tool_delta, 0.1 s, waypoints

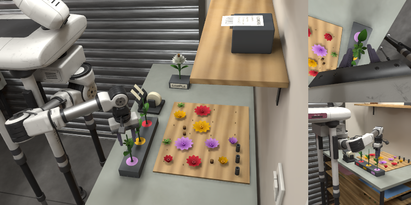R -195 829 870, -1 100 0, -95 0 -30, 44. Base. Camera 997, -6 60 80, 99 10 0

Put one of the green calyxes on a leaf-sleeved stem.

R500500507500500500515 B501500500
